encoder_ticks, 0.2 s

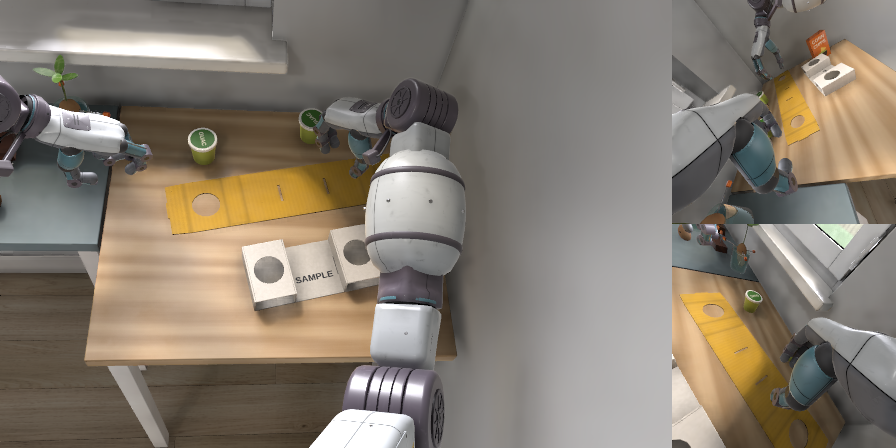R joints 46 16 -20 72 52 -79 -45, 789 -145 103, 0 -1 -100, 51 86 -1, 52, tips 22 22 153, 30 94 155, 6 94 154. L joints 22 40 -20 107 64 -67 -29, 596 212 107, 5 -9 -99, -59 80 -10, 27, tips 24 -25 133, 25 -91 135, 8 -54 93. Torso joints 569. Base. Camera 74 -228 1051, 52 5 -86, 29 -95 12
2570,2236,1824,2862,2638,1149,1532,52,22,22,153,30,94,155,6,94,154,2301,2504,1822,3266,2780,1288,1724,27,24,-25,133,25,-91,135,8,-54,93,569,0,0,2048

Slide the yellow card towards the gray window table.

2566,2233,1822,2845,2640,1163,1513,52,22,22,153,30,94,154,6,94,155,2288,2518,1825,3257,2820,1291,1666,27,24,-25,133,24,-91,135,9,-54,93,569,0,0,2048
